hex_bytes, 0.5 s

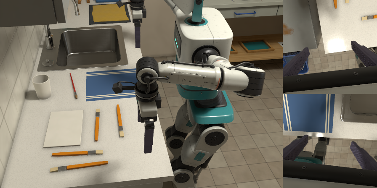R -24 734 1429, 0 100 0, -4 0 100, 128. L 7 721 727, -3 100 6, -15 -6 99, 128. Base. Camera 923, 0 61 79, 100 0 0

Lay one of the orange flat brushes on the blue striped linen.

80080080080080080000077A7579CA6D48056B1000800800800
